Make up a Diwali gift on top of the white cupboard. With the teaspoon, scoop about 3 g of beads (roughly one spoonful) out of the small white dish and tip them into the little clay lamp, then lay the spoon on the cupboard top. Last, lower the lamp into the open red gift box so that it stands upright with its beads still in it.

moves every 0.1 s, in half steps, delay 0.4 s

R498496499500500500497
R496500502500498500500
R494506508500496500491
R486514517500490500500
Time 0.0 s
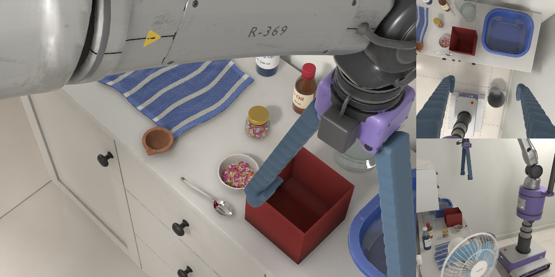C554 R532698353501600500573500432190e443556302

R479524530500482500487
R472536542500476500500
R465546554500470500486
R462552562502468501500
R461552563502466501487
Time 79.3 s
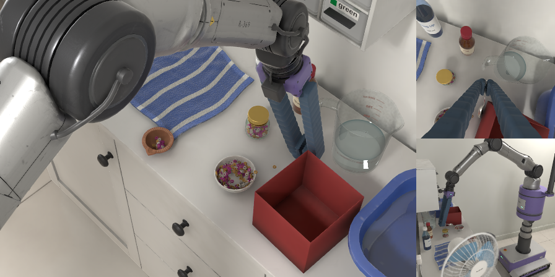C554 R543782449524596512582487444000e462618366

R500500497
R500500497
R500500497
hold
hold
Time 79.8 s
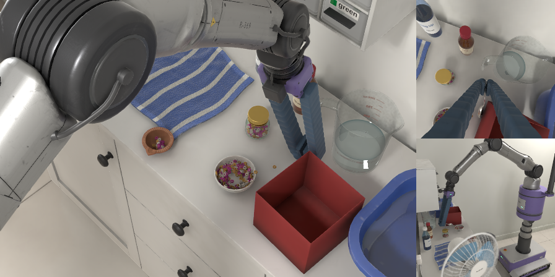C554 R544782448524596512582487444000e462619366

hold
hold
hold
hold
hold
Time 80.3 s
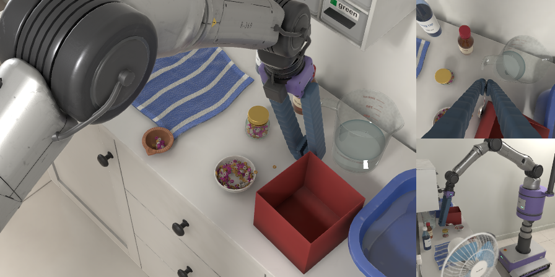C554 R544782448524596512582487444000e462619366

hold
hold
hold
hold
hold
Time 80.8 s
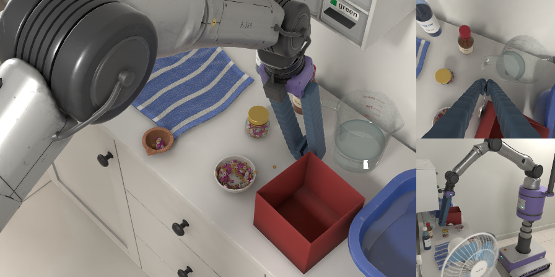C554 R544782448523596512582487444000e462619366

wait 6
R495494503
R489488507
R484484510505494504500
R482478514508488506500
R480476515511482511500
R475476516514478514500
R474476517516474515500
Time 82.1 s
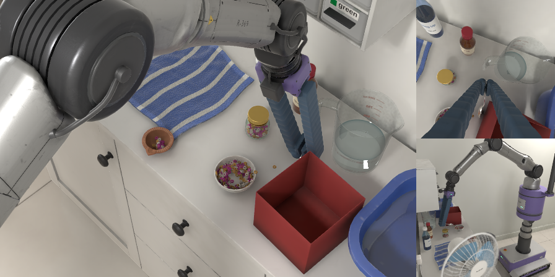C554 R542781450523596514583488445000e461617366

R474474520518472516500
R471478521516470515500
R472484516514472514500
R472486513512474514500
R473486512510474513500
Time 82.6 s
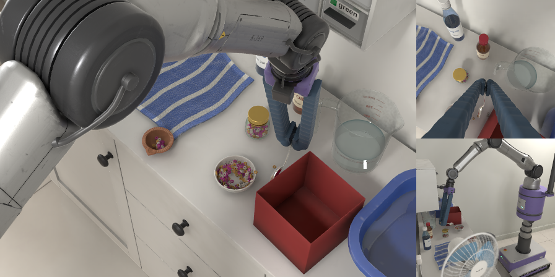C554 R535775455508596528593503463000e466613359

R472488513510474510500
R473490512510476510500
R479490507508482509500
R483492505506488505500
R483496502503492502500
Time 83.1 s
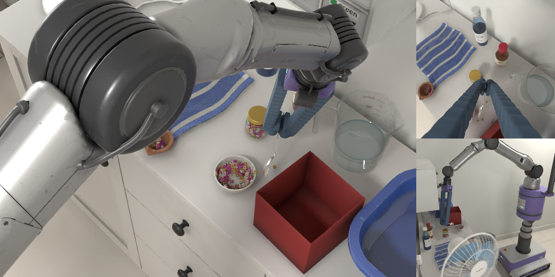C554 R528773459489592537598516489000e473617356

R486496499
R488496499
R488496499
R487496497
R486496499
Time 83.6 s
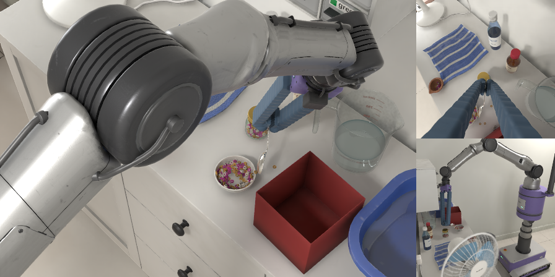C554 R524772460481590539598520500000e475620355

R482492501498500493500
R479486501494498488500
R477478500494498485500
R476482501494498485500
R482486501494498488500
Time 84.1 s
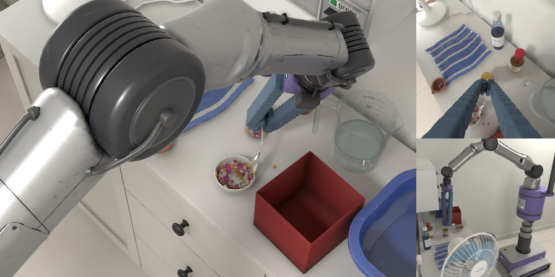C554 R520772461483590539598519500000e472617356

R487490500496498492500
R496494499
R497496500
R498496499500500500500
hold
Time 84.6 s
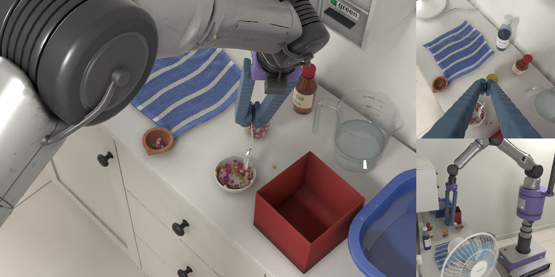C554 R515768461493593535600507501000e463607358

hold
R494494501498500496500
R489496501495500493500
R480496502490500487500
R473496505485500483500
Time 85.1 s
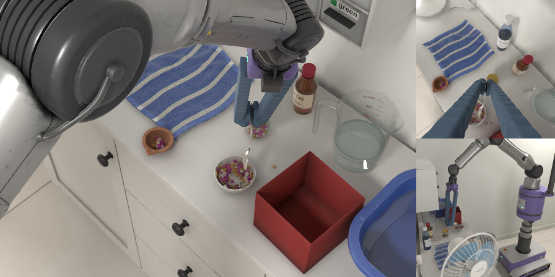C554 R515768461494594535600506501000e462607358

R462498506480500477500
R457502507479498471500
R451506510478498470500
R450512512478500470500
R450524512476500469500
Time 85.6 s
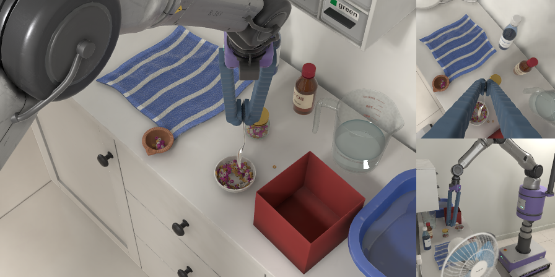C554 R509768463505597525600494502000e451603364

R449536510478500470500
R460542509484500475500
R472548506490500484500
R486546502496500492500
R496540499500498497500
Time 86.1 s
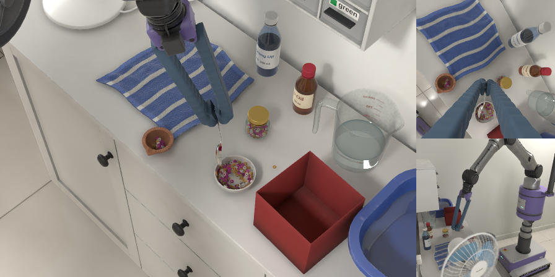C554 R495775466531595506595468507000e428608380

R500526497
R500516497502500501511
R498506499
hold
hold
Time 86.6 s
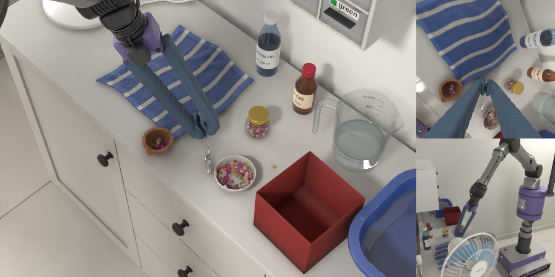C554 R491787467539592501592461509000e423619388

hold
hold
hold
hold
hold
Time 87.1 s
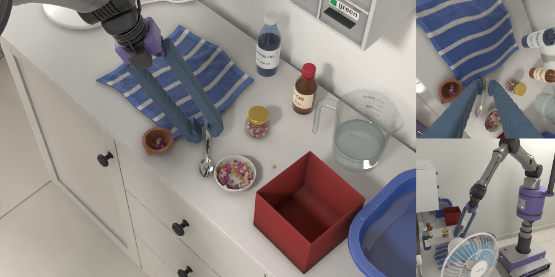C554 R491788467539592501592461509017e423619388

hold
R496490499
R493480499
R487466497
R482458496499500502510
R472458496499502507500
R462464493500502513532
R453474488498504522500
R446484488499506530529
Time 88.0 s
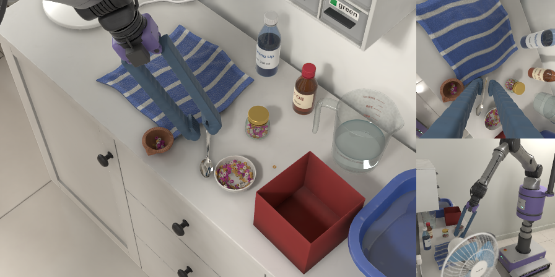C554 R489783467539592502592461509017e421615387

R443492488500506533500
R443492488500504533521
R450490489499504530500
R463492492500504526504
R474496495501502518500
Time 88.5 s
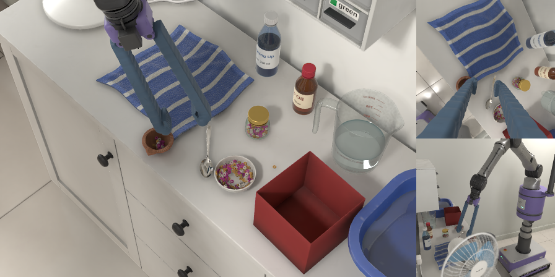C554 R478777465522597500597478505072e424609382

R482496496501502511500
hold
hold
R498496499
hold
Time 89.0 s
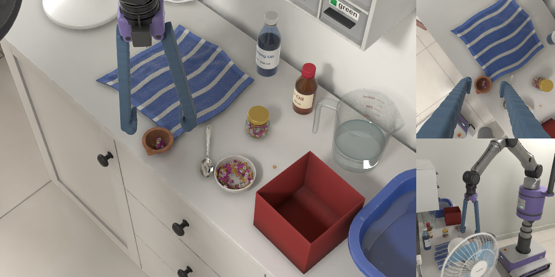C554 R467776463501600500600499503090e430609380

hold
R498504496
R498516493500500500497
R497530490
R499538489
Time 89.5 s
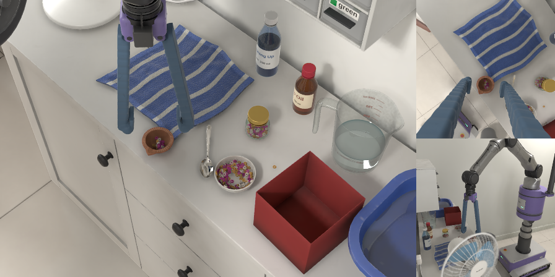C554 R467776463500600500600500502090e430609380

R497536490
R498530496
R498522499
R498516499
R500508497
